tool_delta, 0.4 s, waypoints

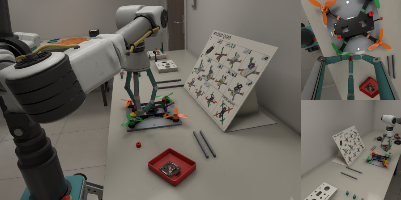R -54 349 672, 1 100 0, 79 -1 -62, 10, tips 0 -12 199, 9 6 199, -9 5 199. Base. Camera 428, -3 42 91, 100 8 0

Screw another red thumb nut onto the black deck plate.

R541443493500501391490t500507498i490494496m509493496 B500500500
